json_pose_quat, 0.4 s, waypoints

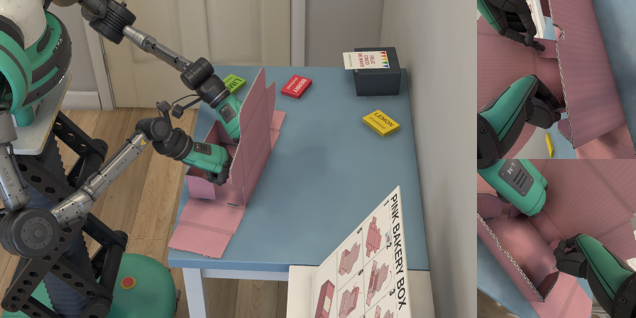R 420 -67 904, 9 3 -100, 98 16 10, 0, tips 31 82 88, 15 104 124, 5 40 63, -10 37 59, -21 38 55. L 503 83 890, 62 21 -75, -31 95 2, 0, tips 5 -33 124, 18 -42 122, 6 -45 62, -10 -43 56, -22 -41 51. Base. Camera 623 -1271 2080, -9 73 -67, 100 8 -5
{"right": {"position": [0.420, -0.067, 0.904], "rotation": [0.027, 0.648, 0.760, 0.041], "gripper": 0.000, "thumb": [0.031, 0.082, 0.088], "index": [0.015, 0.104, 0.124], "middle": [0.005, 0.040, 0.063], "ring": [-0.010, 0.037, 0.059], "little": [-0.021, 0.038, 0.055]}, "left": {"position": [0.503, 0.083, 0.890], "rotation": [0.346, -0.143, 0.925, 0.062], "gripper": 0.000, "thumb": [0.005, -0.033, 0.124], "index": [0.018, -0.042, 0.122], "middle": [0.006, -0.045, 0.062], "ring": [-0.010, -0.043, 0.056], "little": [-0.022, -0.041, 0.051]}, "base": [0.000, 0.000, 0.000]}

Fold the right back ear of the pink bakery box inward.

{"right": {"position": [0.451, -0.080, 0.904], "rotation": [0.024, 0.608, 0.792, 0.043], "thumb": [0.031, 0.082, 0.087], "index": [0.015, 0.107, 0.123], "middle": [0.005, 0.040, 0.064], "ring": [-0.011, 0.038, 0.059], "little": [-0.021, 0.039, 0.056]}, "left": {"position": [0.504, 0.086, 0.876], "rotation": [0.337, -0.144, 0.928, 0.066], "thumb": [0.018, -0.066, 0.110], "index": [0.023, -0.023, 0.110], "little": [-0.021, -0.041, 0.052]}}
